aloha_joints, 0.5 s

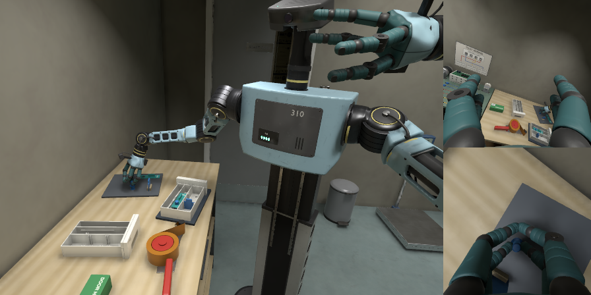R joints -40 33 61 71 -109 62 -139, 151 -713 60, 41 -15 -90, -33 -94 0, 0, tips 19 -3 129, 19 8 130, -19 12 130, -19 -14 131. L joints 57 46 5 128 -80 73 -57, 380 136 691, 48 -87 -7, -80 -47 38, 112, tips 19 66 131, 19 -66 131, -19 -66 131, -19 66 131. Torso joints 861. Base. Camera 800 223 679, -78 -50 -37, -55 83 4
[1.002, 0.796, 0.081, 2.237, -1.391, 1.275, -0.994, 1.00, 0.019, 0.066, 0.131, 0.019, -0.066, 0.131, -0.019, -0.066, 0.131, -0.019, 0.066, 0.131, -0.703, 0.579, 1.065, 1.231, -1.911, 1.088, -2.426, 0.00, 0.019, -0.003, 0.129, 0.019, 0.008, 0.130, -0.019, 0.012, 0.130, -0.019, -0.014, 0.131, 0.861, 0.000, 0.000, 0.000]

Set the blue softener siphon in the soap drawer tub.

[1.002, 0.796, 0.082, 2.237, -1.391, 1.275, -0.994, 1.00, 0.019, 0.066, 0.131, 0.019, -0.066, 0.131, -0.019, -0.066, 0.131, -0.019, 0.066, 0.131, -0.744, 0.576, 1.099, 1.297, -1.905, 1.121, -2.384, 0.00, 0.019, -0.005, 0.130, 0.019, 0.009, 0.129, -0.019, 0.009, 0.129, -0.019, -0.010, 0.130, 0.861, 0.000, 0.000, 0.000]
